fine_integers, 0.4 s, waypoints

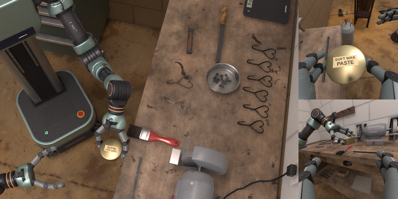R 633 -59 115, 25 97 -2, 96 -25 -11, 125, tips 0 -71 146, 12 70 147, -12 70 147. L 680 145 129, 54 -54 -64, -77 -63 -11, 77, tips 0 41 145, 12 -59 146, -12 -49 148. Camera 1075 105 1386, -36 20 -91, 51 86 -2
63279,-5879,11485,-14428,-10020,-13053,12457,0,-7148,14571,1151,7019,14667,-1151,7019,14667,67993,14487,12945,23482,-11880,11612,7744,0,4066,14505,1152,-5914,14639,-1152,-4862,14767

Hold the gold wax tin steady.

63010,-6119,7954,-12722,-7826,-14711,12487,0,-7101,14616,1152,7075,14714,-1151,7075,14714,67048,7427,12713,21571,-13988,10874,6244,0,1695,14027,1151,-5981,14611,-1152,-1718,14339
